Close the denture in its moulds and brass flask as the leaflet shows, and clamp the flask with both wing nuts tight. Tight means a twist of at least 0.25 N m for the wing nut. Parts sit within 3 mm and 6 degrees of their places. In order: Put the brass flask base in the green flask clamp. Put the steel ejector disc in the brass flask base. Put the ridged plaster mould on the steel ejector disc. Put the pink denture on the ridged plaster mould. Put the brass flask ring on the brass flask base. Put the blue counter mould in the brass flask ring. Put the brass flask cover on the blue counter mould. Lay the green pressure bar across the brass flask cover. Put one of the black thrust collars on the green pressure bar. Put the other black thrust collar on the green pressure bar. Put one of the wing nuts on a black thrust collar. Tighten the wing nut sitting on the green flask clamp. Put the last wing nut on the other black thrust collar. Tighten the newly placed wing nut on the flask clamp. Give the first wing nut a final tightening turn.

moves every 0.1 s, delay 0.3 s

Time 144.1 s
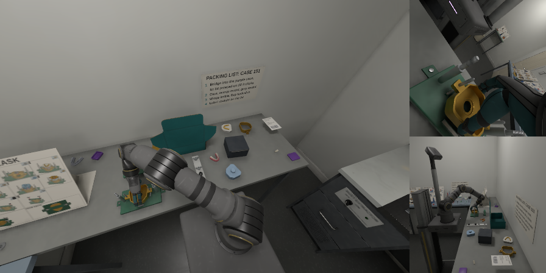C548 R423662304482598495530500405075t512496605i518583606m504584605e476577290

R501500500500501500500t501530500
R501502501500502499500
R501503501
R501503501
R501504500500501500500
R501503500
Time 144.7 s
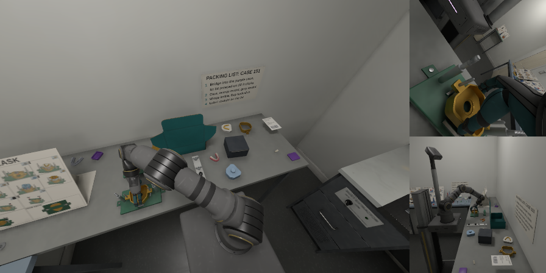C548 R423663304483598495529500404075t512496605i518583606m504584605e475577290

R501503500t502530500
R501502501
hold
hold
